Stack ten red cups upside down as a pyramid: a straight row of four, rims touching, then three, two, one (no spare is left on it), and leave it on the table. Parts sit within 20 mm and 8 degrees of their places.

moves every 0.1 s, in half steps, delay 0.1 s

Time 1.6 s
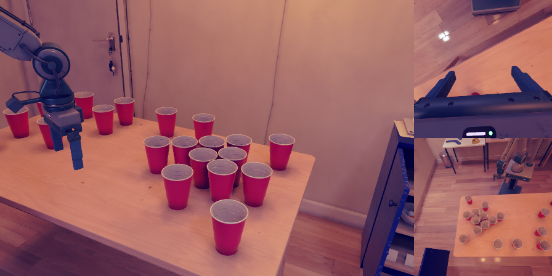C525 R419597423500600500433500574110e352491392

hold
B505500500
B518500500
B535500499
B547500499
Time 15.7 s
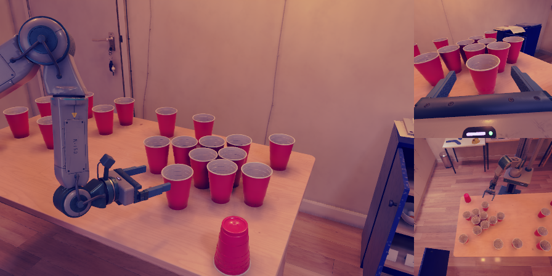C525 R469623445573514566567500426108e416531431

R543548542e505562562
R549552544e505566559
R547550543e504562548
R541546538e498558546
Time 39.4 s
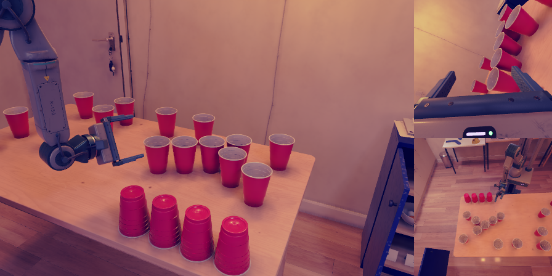C525 R451605474572510569533582453110e399511430

R478530560429502442500
R476538559429500445500
R481550560432500450500e439548608
R486562562441498455500e426566624
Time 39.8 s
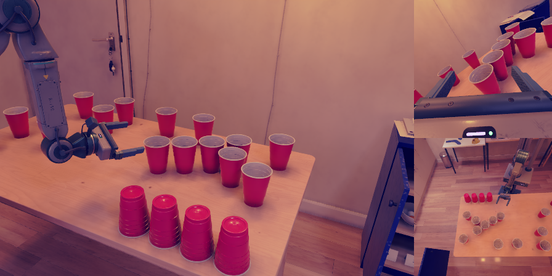C525 R446612487577513562557529423110e390516449

R494554553462498470500e434566602
R504538532483500489500e458550564
R508520512497500497500e481526531
hold
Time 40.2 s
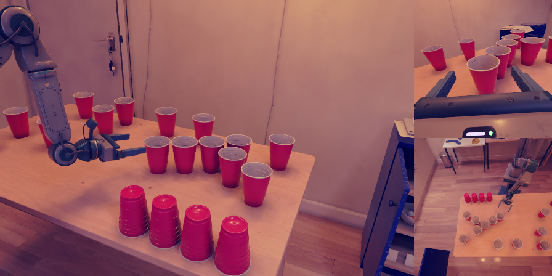C525 R446622496579514560560500420110e378528469

R500500500500500500500
R498498499
R502502501
R518518513e492526522
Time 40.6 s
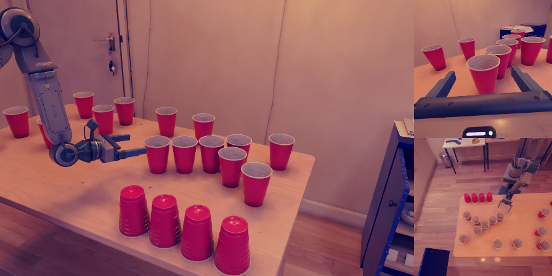C525 R446622496579514560560500420110e377530470

R537536524e482554543
R550550537e473576556
R554552541e469588555
R553550540e478584544
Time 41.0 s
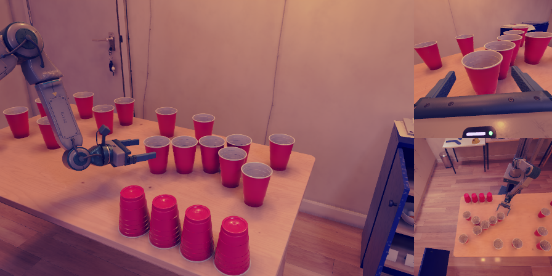C525 R454630502579514560560500420110e374540478

R547546535e499568526
R536536526
R527526518500500500488
R515514510
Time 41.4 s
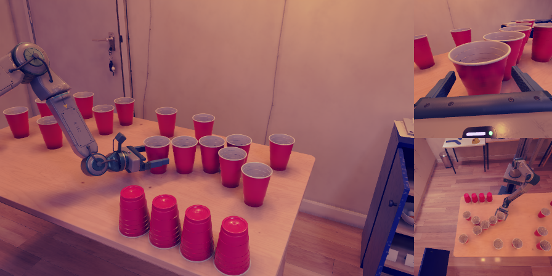C525 R463639509579514560561500420109e373554484

R509508505499500502474
hold
hold
hold
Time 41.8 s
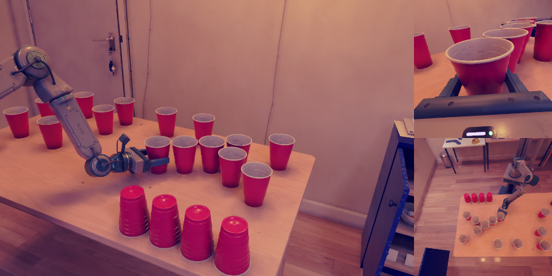C525 R464640510579514560561500420075e374556484

hold
R498490496
R496474489
R499446473504500501500
R502428457507500504500
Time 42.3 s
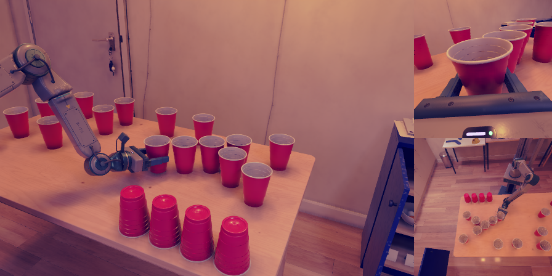C525 R464638509579514560561500420074e374554484

R510420442519500511500e528428458
R516424435533498520500
R525428427552498531500
R528432424564498542500
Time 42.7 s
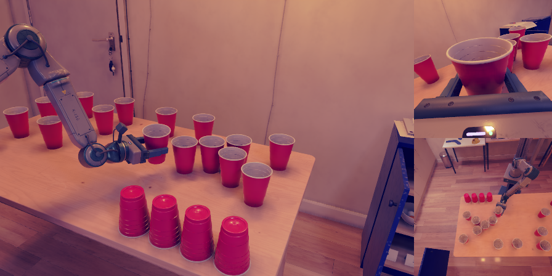C525 R466622498578512562560516422074e378539476

R532438422571496550500
R535444425571496553500
R539450423570494554500
R539452423570494554500
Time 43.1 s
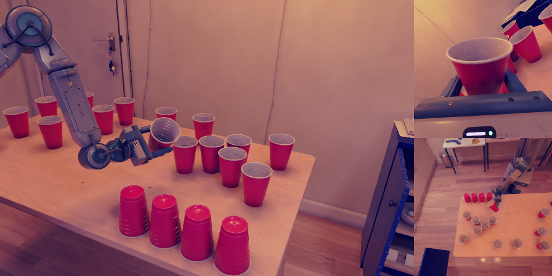C525 R472609482574506567546568444074e393527458

R543458421570492557500
R543462421567492557500
R545468420566490559500
R545470420566490559500
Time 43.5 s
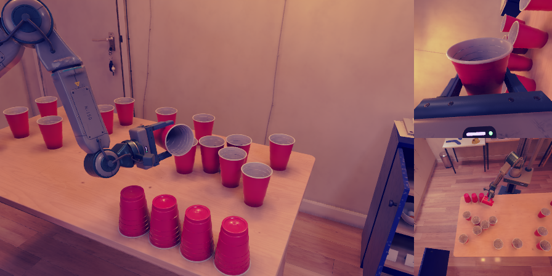C525 R481600465569499572513599489074e405521438

R546476415564488560500
R546480415563488562500
R546484415562486563500
R544488417562486563500
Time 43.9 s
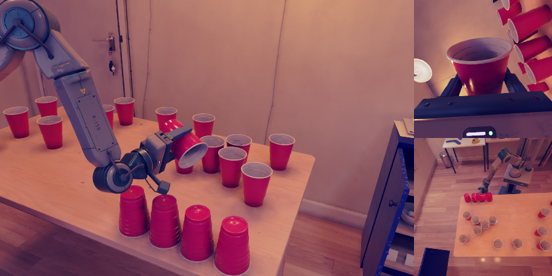C525 R490595448565494576469589534074e413521419

R546492415560486565500
R547496414559486563500
R549502408556484561500
R552510405550486556500
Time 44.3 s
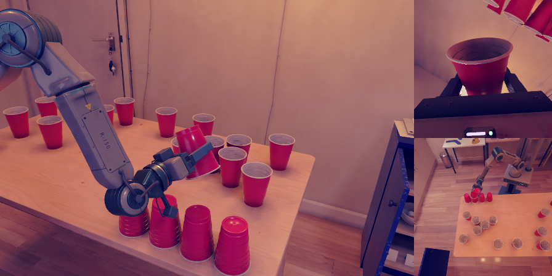C525 R500593430562489578433544560074e419526402

R549526408536490544500
R542538423522494529500
R527540450511498515500
R514530475
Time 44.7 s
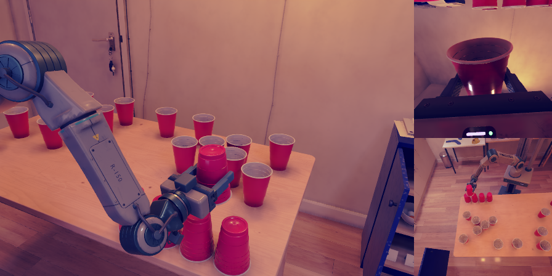C525 R510598411559486579420503560074e426537388

R504516493500500500500
hold
hold
hold
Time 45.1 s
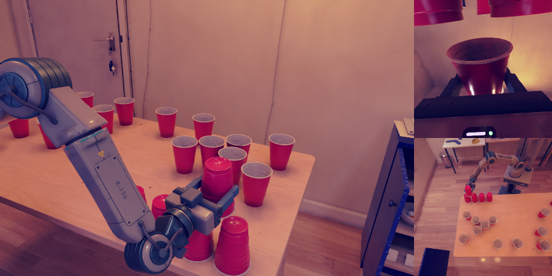C525 R512602408559486579420500560074e428541385

R502514501
R502526501
R502532501
R500526500
R499520502
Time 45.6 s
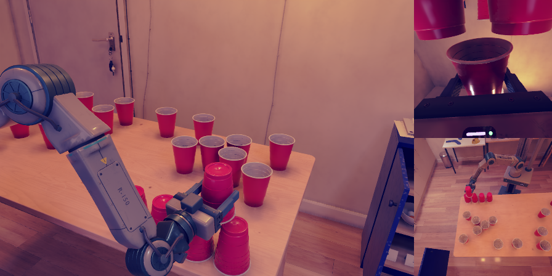C525 R512607408559486579420500560074e429544385

R502514501
R502508501
R500504500500500500512
hold
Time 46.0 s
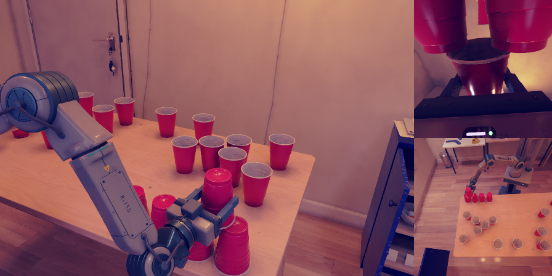C525 R512610409559486579420500560074e430547385

hold
hold
R500498500
R498486496
R498468493498502496500
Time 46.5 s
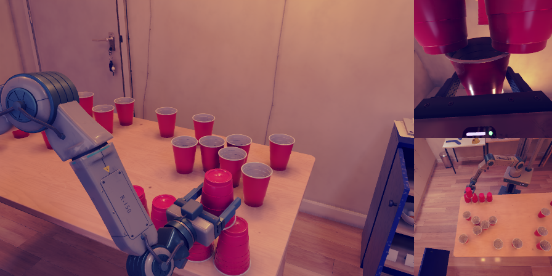C525 R512610409559486579420500560086e430547385

R497444495492504491500
R498426506485506484500
R497418529472510471500
R497424550461516459509e465428560
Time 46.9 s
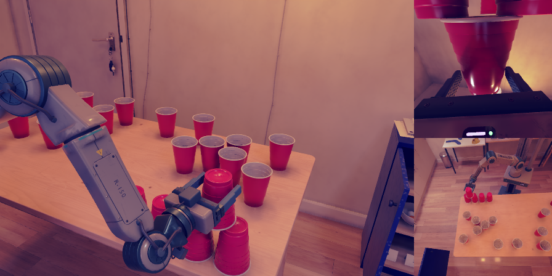C525 R512599408561487578422509562086e426538386

R490440570449520449500
R482460582440522444512
R473480587434522441500
R466496589432522442505
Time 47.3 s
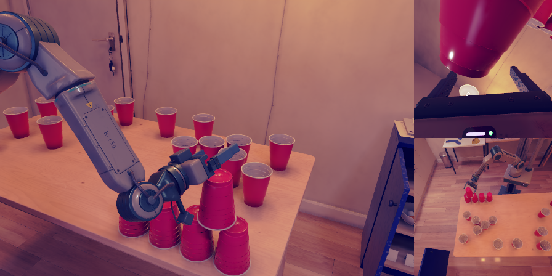C525 R510587421567492574441555559105e418524401

R460510590429518442500
R457520590427516443500
R456528586426512445500
R454530585423510445500
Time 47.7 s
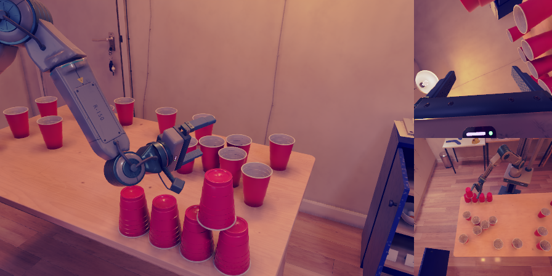C525 R502588440574498567480595525110e410517418

R451534582423506445500e461506595
R448538582424504448500
R447542581424502448500
R447542578424498448500
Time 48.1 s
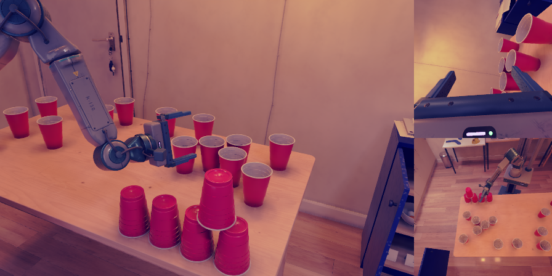C525 R491595457578505562519594470110e402518437

R448546576422496449500
R447548578422494449500
R444550581424492451500
R444556584430492453500
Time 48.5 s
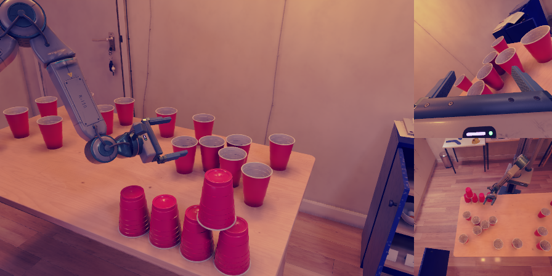C525 R480604474579510561548551429110e390524457

R450564586445492463500
R459570586464494474500
R477556561482498487500
R491538535494500495500
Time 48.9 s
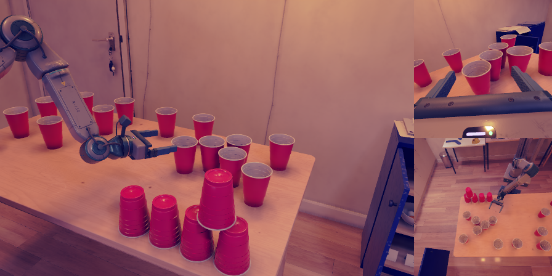C525 R470617492579514560560504420110e376538476

R501516514
R500506506
hold
hold
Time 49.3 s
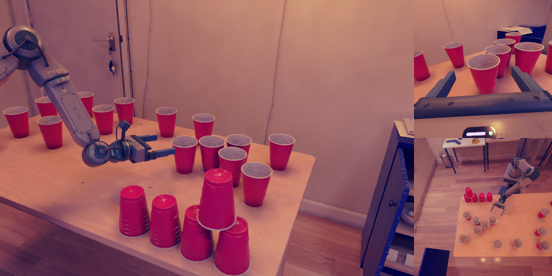C525 R469622497579513560560500420110e375543479

R521516513
R540534527
R554550538499500502500
R557552541e536556504
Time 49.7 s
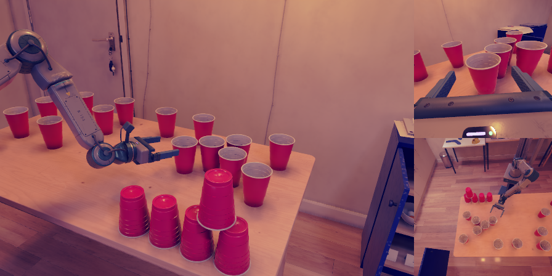C525 R473626500579513560560500420110e377547480

R556552540e540556500
R548548536
R536536528
R526524519500500500488
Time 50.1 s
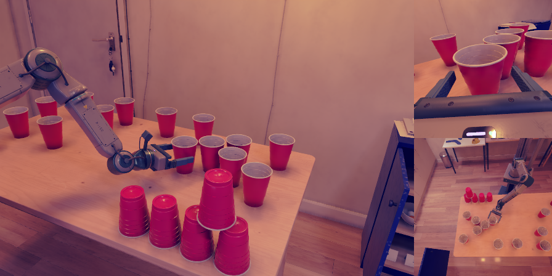C525 R484637508579514560560500420110e384559480

R515514510
R506508505500500500471
R502504501
hold
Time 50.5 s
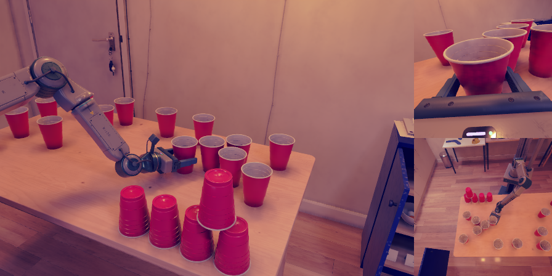C525 R488640511579514560560500420077e387563480

hold
R501500498
R501490496500500500497
R499474489
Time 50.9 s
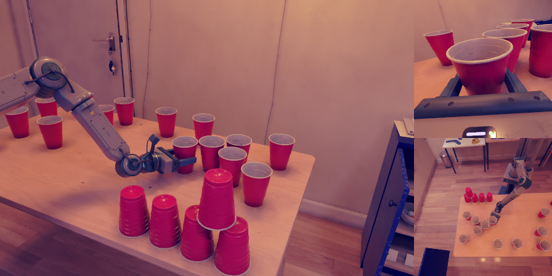C525 R488640511579514560560500420074e387564480

R496444471505500504500
R497418451513498509500
R502410433533498520500
R504418424552498534500e548406428
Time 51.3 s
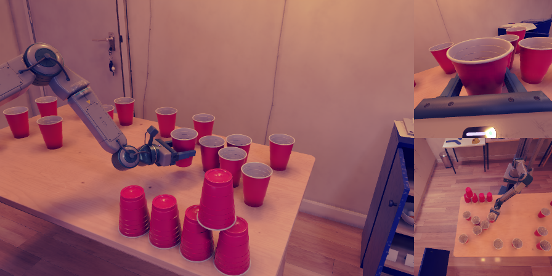C525 R488627503578513561561508421073e387554478

R504428427566498546500e560412412
R503434429571496553500
R503442432573496557500
R504444430573496557500
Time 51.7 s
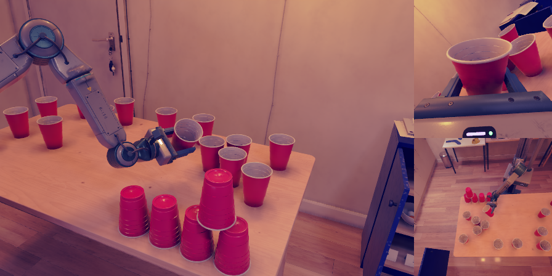C525 R488613488574508567549561438073e397536461

R503446429571494558500
R503450426570492560500
R502452423569492561500
R502456423569492561500
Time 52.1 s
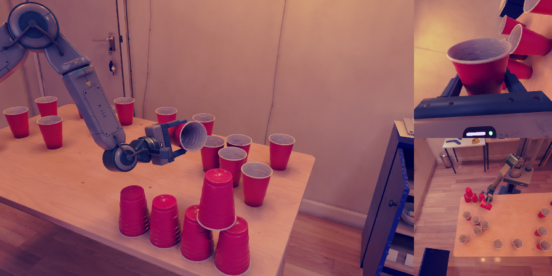C525 R489602473569502572515597482073e405525441

R501460422566492561500
R502464420566490561500
R502470418565488563500
R500476416565488563500
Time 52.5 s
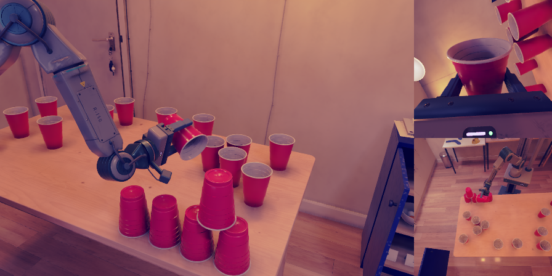C525 R489594456565496576471591530073e410519423

R499482415563488564500
R500490413563486564500
R501500409560484565500
R500514408557484562500
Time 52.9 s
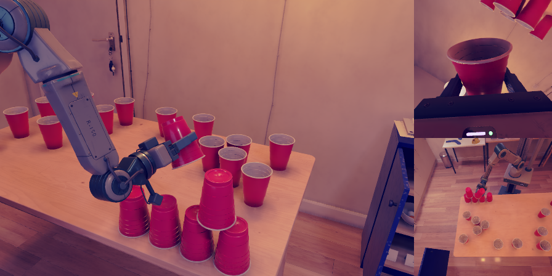C525 R489591438561490578433546558073e413518406

R499534412547488553500
R500548423533492539500
R500548450519496521500
R500538476
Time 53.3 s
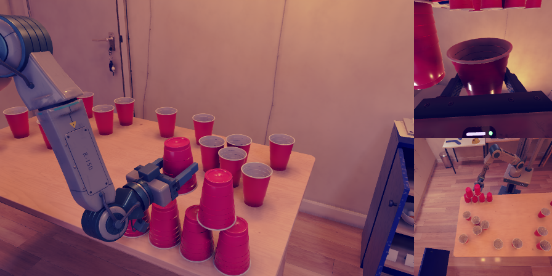C525 R489598421560487579420502560073e419525392

R498522493502500501500
hold
hold
hold
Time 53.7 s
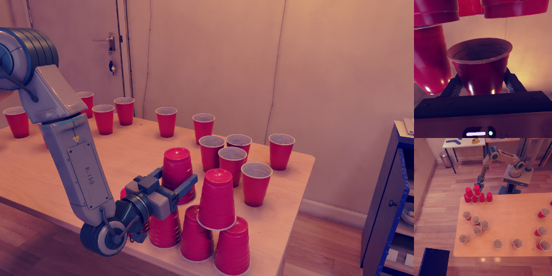C525 R488602419560486579420500560073e422530389

R503514500
R504526498
R505532497
R504528498
R504522498
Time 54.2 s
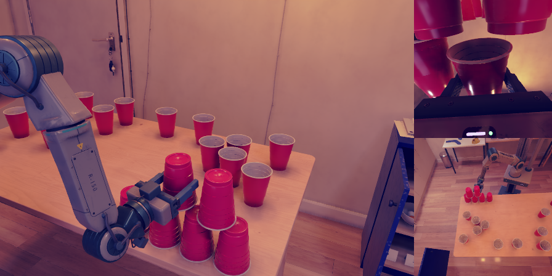C525 R489607419560486579420500560073e424534389

R504514498
R503508497
R500504500500498500512
R500502500
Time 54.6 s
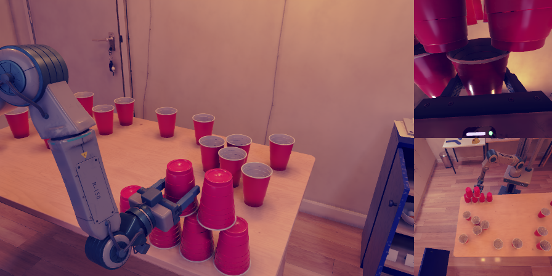C525 R490610418559486579420500560073e426537388

hold
hold
R500498500
R500484497
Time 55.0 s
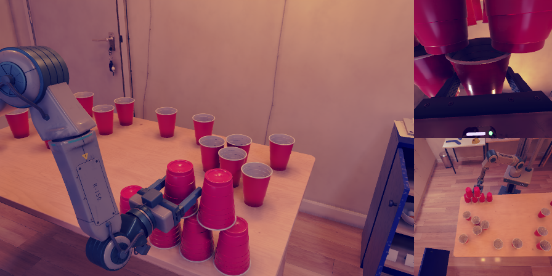C525 R490610418559486580420500559085e426537388

R498468493
R498448496
R499432504e469444515
R496420520497502497500
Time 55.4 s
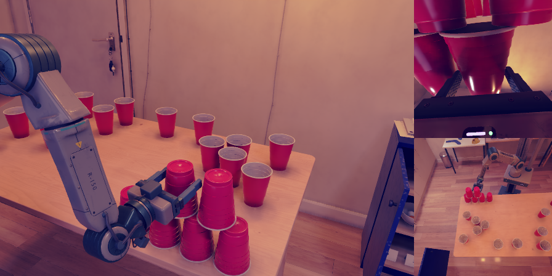C525 R490602418559486580420500560085e423532388

R493416536494502495511
R490414558486502486500
R485416576478504476513
R479426592467508464500
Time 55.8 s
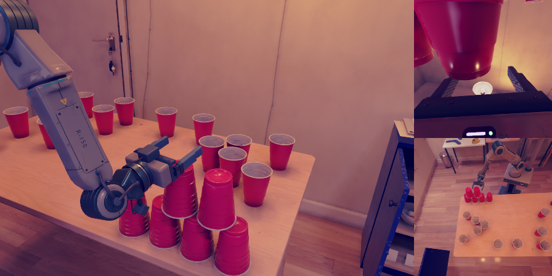C525 R488585427559488579421510561108e413518394

R474438601457510455500
R469454607452508448500
R465468609449508446500
R465482609446508443500
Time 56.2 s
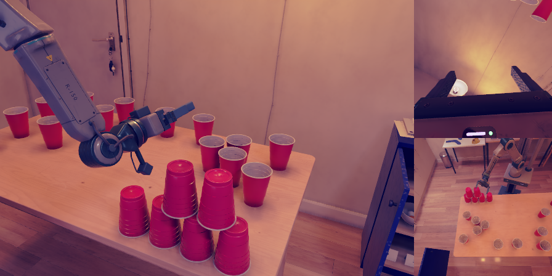C525 R483573448561492579435553555109e399505406

R462490609446506443500
R461500611446504443500
R462506612447502442500
R462512612447500442500
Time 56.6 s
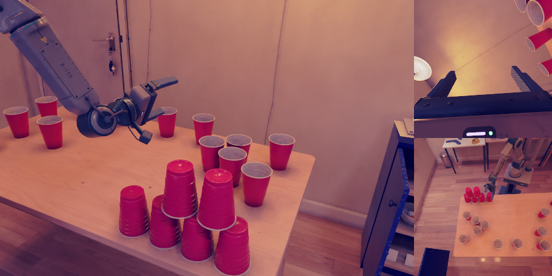C525 R475571472562498579468591527109e389500417

R462518612446498443500
R463526611447498442500
R465532609449496443500
R466538608449494443500
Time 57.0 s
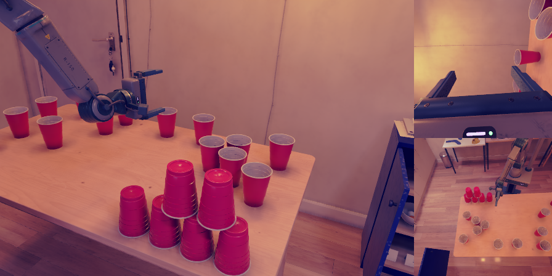C525 R467576495561503579509599489109e384501430

R467540606448494440500
R469546605448492440500
R469552605450490442500
R470556600451490440500
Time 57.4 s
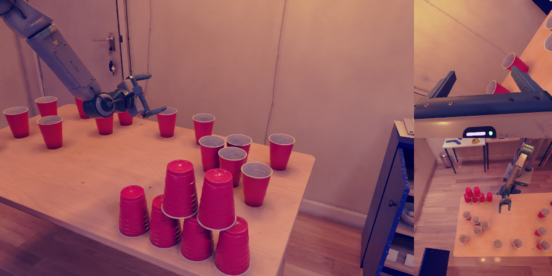C525 R461585518558508581549576457109e380508446

R470558600451488440500
R470564600453488441500
R472568597457488445500
R475574597465488455500
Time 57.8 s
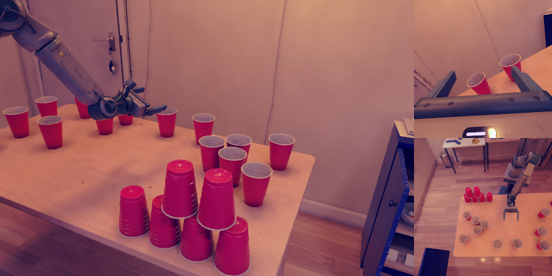C525 R454598539555512582577530444109e374520464

R478578597473490464500
R483582594483496477500
R489584587492498488500e471608562
R495568567e478594547
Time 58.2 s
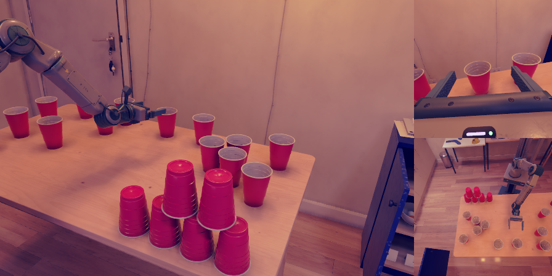C525 R450614560553514583584501446109e368538479

R501546543
R507518516
R503508503
hold
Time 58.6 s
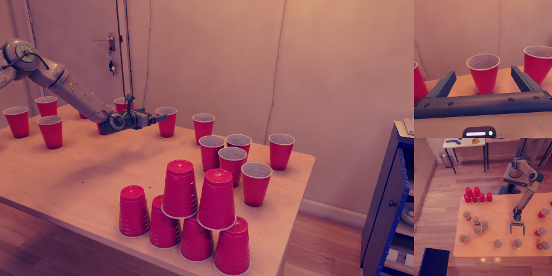C525 R450622568553514584584500446109e365552486

hold
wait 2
R500498500
R503498500
hold
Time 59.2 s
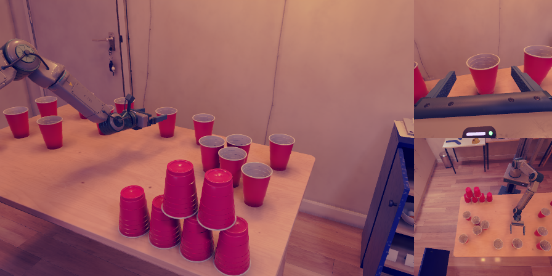C525 R450623568553514583584500446109e366552486

hold
hold
R510516519
R524536539498500499500
R535552554
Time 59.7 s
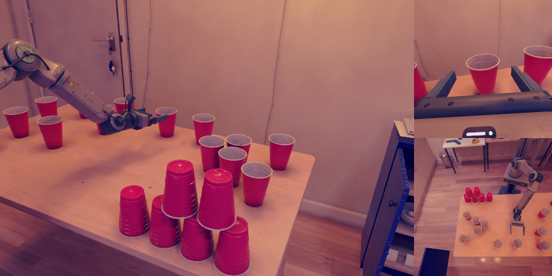C525 R451623569553514584584500446109e366554486

R539552557
R537550555
R534546550e527598499
R526536538
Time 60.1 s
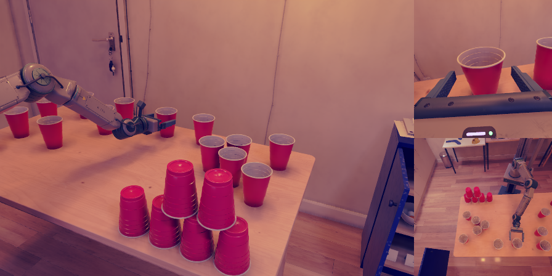C525 R459634581553514583584500446109e374572487

R514526527500500500489
R510512516
R506508508500500500463
R503504503
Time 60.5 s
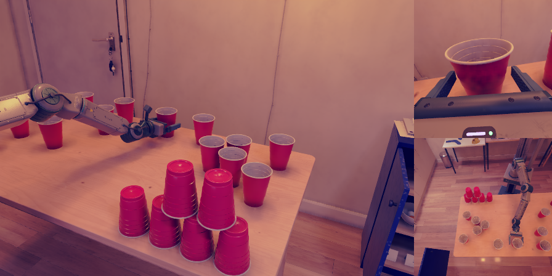C525 R463640587553514583584500446109e377585486

hold
hold
R498498499
R499486492
